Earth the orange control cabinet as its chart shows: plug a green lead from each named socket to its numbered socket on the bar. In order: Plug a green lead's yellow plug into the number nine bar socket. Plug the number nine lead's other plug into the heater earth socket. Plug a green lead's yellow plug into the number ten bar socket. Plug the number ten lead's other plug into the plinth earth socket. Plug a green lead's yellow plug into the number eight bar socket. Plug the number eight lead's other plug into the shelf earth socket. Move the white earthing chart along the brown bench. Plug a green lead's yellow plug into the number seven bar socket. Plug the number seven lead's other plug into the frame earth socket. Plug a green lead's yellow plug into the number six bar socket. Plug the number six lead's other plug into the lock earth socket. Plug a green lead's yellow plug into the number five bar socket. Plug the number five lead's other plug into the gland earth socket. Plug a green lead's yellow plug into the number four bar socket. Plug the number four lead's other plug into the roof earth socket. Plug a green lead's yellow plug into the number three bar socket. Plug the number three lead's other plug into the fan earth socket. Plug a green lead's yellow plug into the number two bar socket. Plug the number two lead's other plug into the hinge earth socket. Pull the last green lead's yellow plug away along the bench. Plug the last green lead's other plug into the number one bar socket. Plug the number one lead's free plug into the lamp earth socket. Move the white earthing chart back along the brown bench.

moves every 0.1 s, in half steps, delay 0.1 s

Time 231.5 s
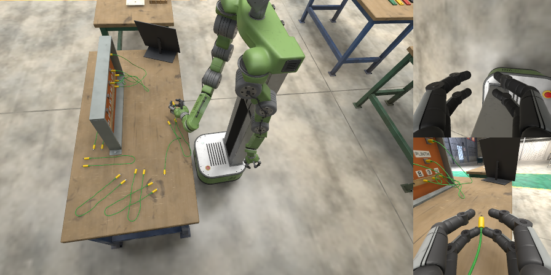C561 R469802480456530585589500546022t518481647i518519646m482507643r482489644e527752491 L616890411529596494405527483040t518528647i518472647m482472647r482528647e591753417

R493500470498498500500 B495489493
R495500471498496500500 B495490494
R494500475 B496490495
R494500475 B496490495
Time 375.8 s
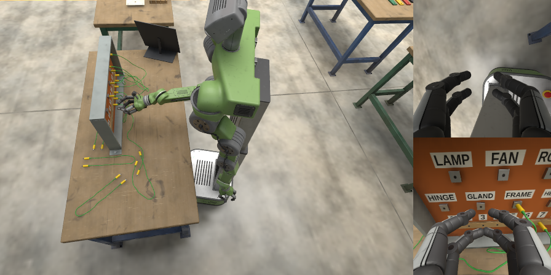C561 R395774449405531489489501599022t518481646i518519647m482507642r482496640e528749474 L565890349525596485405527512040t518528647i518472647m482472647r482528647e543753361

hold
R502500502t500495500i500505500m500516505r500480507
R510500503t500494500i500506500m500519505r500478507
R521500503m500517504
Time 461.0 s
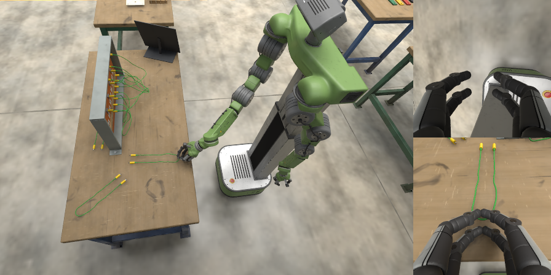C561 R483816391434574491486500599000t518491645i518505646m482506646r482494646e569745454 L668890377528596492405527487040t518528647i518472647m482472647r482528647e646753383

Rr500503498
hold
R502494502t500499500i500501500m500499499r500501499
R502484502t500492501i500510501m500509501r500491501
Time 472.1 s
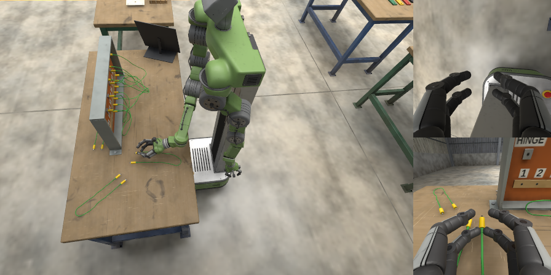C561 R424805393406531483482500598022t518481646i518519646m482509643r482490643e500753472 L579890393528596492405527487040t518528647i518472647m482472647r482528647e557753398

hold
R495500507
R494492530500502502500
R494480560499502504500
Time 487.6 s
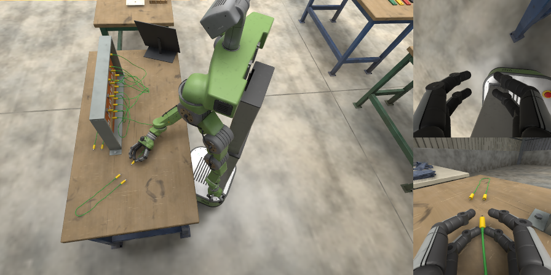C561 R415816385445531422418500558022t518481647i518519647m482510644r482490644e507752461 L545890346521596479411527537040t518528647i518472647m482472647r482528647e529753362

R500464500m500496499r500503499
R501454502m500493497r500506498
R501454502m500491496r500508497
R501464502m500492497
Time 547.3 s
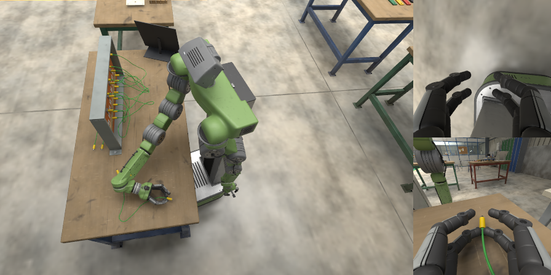C561 R465811328593531480479500402022t518481647i518519646m482509643r482491643e447772404 L579930370529596500411527463040t518528647i518472647m482472647r482528647e557793370

R499466502
R501480503
R501492503
hold
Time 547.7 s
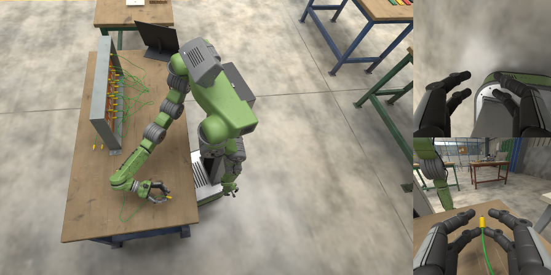C561 R465805327593531480479500402022t518481647i518519646m482509643r482491643e448771404 L579930370529596500411527463040t518528647i518472647m482472647r482528647e557793370

hold
R500500500499514497500
R499500502500530496500
R496500509498546495500
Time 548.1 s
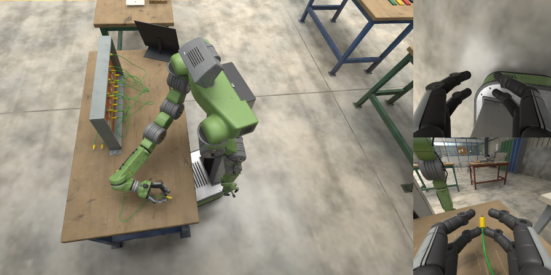C561 R465805327592530474472500404022t518481647i518519646m482509643r482491643e450776410 L579930370529596500411527463040t518528647i518472647m482472647r482528647e557793370

R494496515497558497500
R490496524499564497500
R483496532499564497500
R476494538500564500500
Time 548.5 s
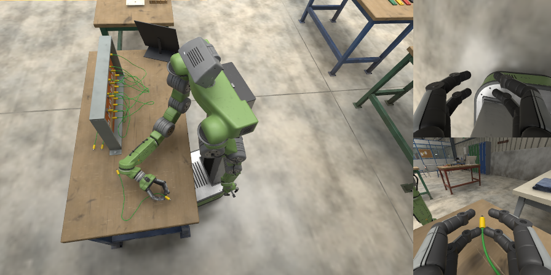C561 R462804329573529438435501424022t518481647i518519646m482509643r482491643e464791433 L579930370529596500411527463040t518528647i518472647m482472647r482528647e557793370

R468492541501566503500
R461490542504566502500
R456488544504564502500
R449486546502564501500
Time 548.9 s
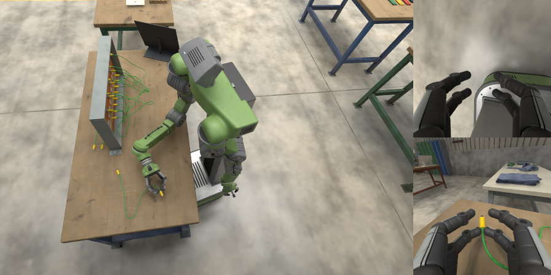C561 R454802337536532412408501462022t518481647i518519646m482509643r482491643e479794455 L579930370529596500411527463040t518528647i518472647m482472647r482528647e557793370

R442488547502564501500
R436488551502566501500e549496570
R434486555500566500500e541492564
R435486558500562500500e533482557 Le502500501
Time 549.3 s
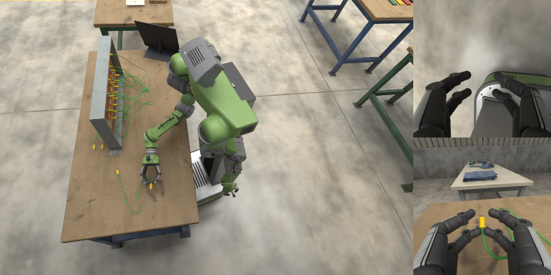C561 R440800348493533406400500508022t518481647i518519646m482509643r482491643e490793469 L579930370529596500411527463040t518528647i518472647m482472647r482528647e557793370

R440486557499558502500e523484549
R445488555497552501500e514498538
R453492552497548501500e507508531 Le496500500
R460494544497540501500e502506522
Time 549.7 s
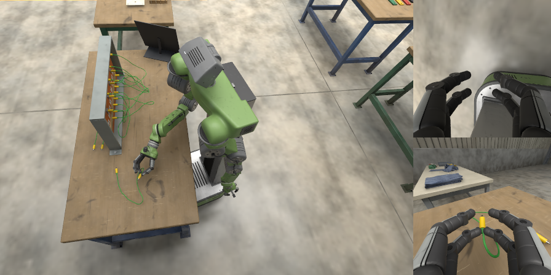C561 R427796360457532415411501545022t518481647i518519646m482509643r482491643e493792478 L579930370529596500411527463040t518528647i518472647m482472647r482528647e557793370

R469494533499530502500
R483500519500518500500
hold
R497504501
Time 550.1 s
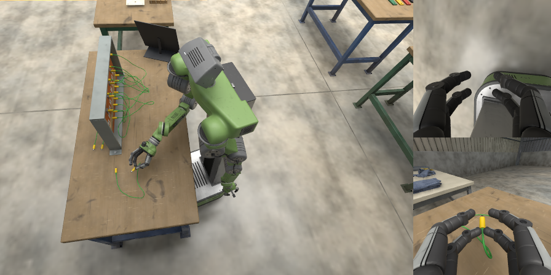C561 R422795366443531424420501561022t518481647i518519646m482509643r482491643e493792480 L579930370529596500411527463040t518528647i518472647m482472647r482528647e557793370

hold
hold
B499501497
B498502489
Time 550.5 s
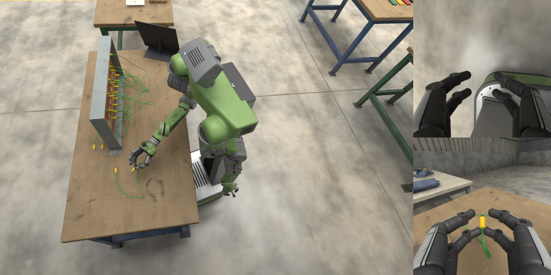C561 R422795366442531424421501561022t518481647i518519646m482509643r482491643e494792480 L579930370529596500411527463040t518528647i518472647m482472647r482528647e557793370

B495504477
B493506465
B491508454
B489510445
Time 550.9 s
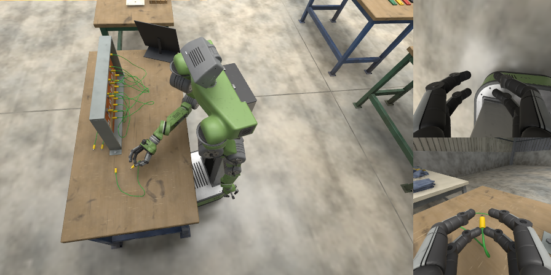C561 R421795373437531429426501567022t518481647i518519646m482509643r482491643e503792481 L578930365529596497409527470040t518528647i518472647m482472647r482528647e555793366

B488512437
B487513430
B486514425
B484515422
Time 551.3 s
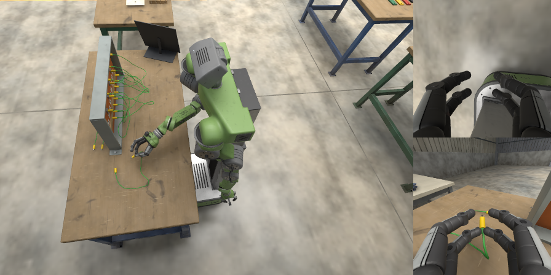C561 R421795390424531443440501580022t518481647i518519646m482509643r482491643e522792480 L573930352528596492405527488040t518528647i518472647m482472647r482528647e551793356

B484515420
B485515421
B485515423
B486514427
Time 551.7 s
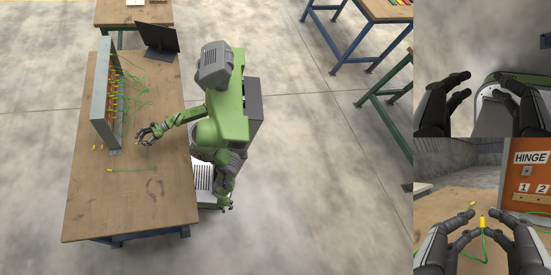C561 R425795410413531462460501592022t518481647i518519646m482509643r482491643e545792473 L564930337525596486404527511040t518528647i518472647m482472647r482528647e543793347

B487512432
B488511440
B490510448
B492508458
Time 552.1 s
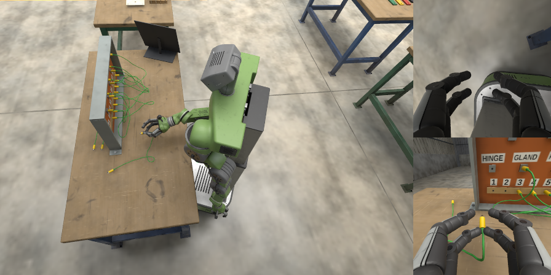C561 R431795425407531479479501598022t518481647i518519646m482509643r482491643e560792465 L554930327522596481408527529040t518528647i518472647m482472647r482528647e536793341

B494505469
B496503480
hold
hold
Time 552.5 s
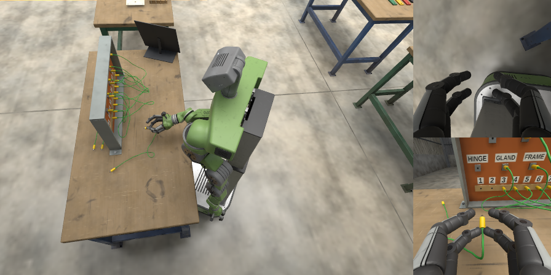C561 R435795431406531487487501599022t518481647i518519646m482509643r482491643e566792461 L549930323521596479411527537040t518528647i518472647m482472647r482528647e533793339

hold
B500500499
R493492499501502502500
R483480496500508504500
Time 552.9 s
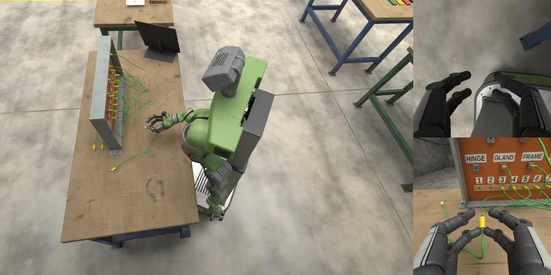C561 R435795432406531488487501599022t518481647i518519646m482509643r482491643e565792461 L549930324521596479411527537040t518528647i518472647m482472647r482528647e533793339

R462478498500506500500
R437486505502494488500
R416500518502490488500
R405514533501494497500
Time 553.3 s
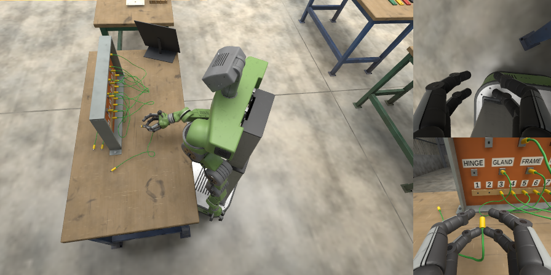C561 R425792432407534488487500599022t518481647i518519646m482509643r482491643e552793457 L549930324521596479411527537040t518528647i518472647m482472647r482528647e533793339

R402522536500500504500
R400518526499502507500
R410512514
R432506504
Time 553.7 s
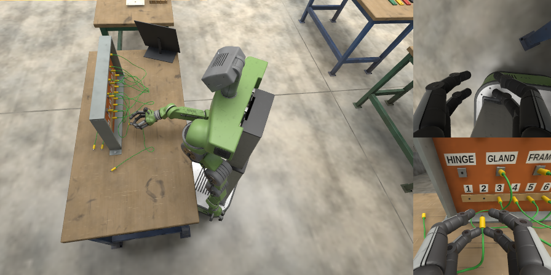C561 R404795437406531487487500599022t518481647i518519646m482509643r482491643e535795454 L549930324521596479411527537040t518528647i518472647m482472647r482528647e533793339

R459502500501502502500
hold
hold
R503500501
